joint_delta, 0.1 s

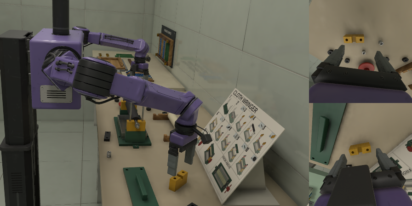R joints 130 72 34 109 -61 -82 -79, 454 -385 77, 0 0 -100, 74 67 0, 92. L joints 122 87 51 99 -59 -100 -101, 442 501 106, 0 -1 -100, 61 -79 0, 92. Torso joints 757. Base. Camera 146 -1285 605, 21 92 -32, 98 -19 8

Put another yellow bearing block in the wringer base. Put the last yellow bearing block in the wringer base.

R497500499499496505496500 L482510480464469551530500 B500500500
